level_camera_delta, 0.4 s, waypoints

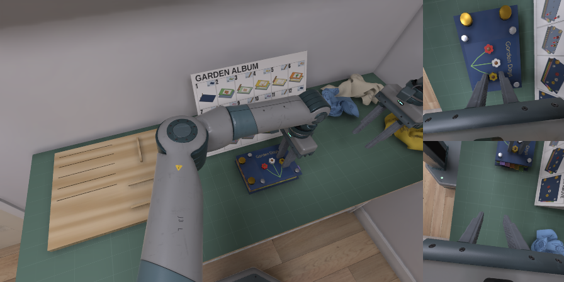R 499 583 426, -24 97 -8, -32 0 95, 50. L 255 670 392, 0 100 0, -31 0 95, 28. Base. Camera 1522, 1 82 57, 100 -1 0

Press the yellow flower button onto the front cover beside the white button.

R500500500 L484450487 B500500500
